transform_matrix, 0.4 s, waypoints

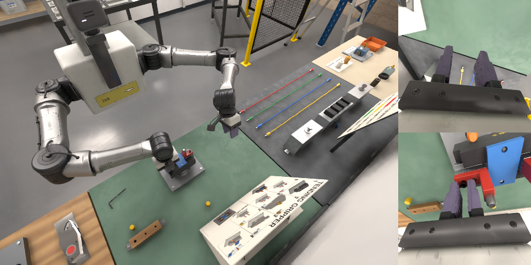R 528 9 131, 0 0 -100, 8 100 0, 13. L 580 311 196, 32 4 -95, -94 8 -32, 38. Base. Camera 893 -89 868, -47 34 -81, 59 81 0
right matrix: -0.997 0.078 -0.001 0.528 0.078 0.997 0.003 0.009 0.001 0.003 -1.000 0.131; gripper: 0.013
left matrix: -0.061 -0.944 0.324 0.580 -0.996 0.079 0.043 0.311 -0.066 -0.320 -0.945 0.196; gripper: 0.038
base: 0.000 0.000 0.000

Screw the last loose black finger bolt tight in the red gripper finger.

right matrix: -0.792 0.610 0.001 0.525 0.610 0.792 0.003 0.003 0.001 0.003 -1.000 0.130; gripper: 0.000
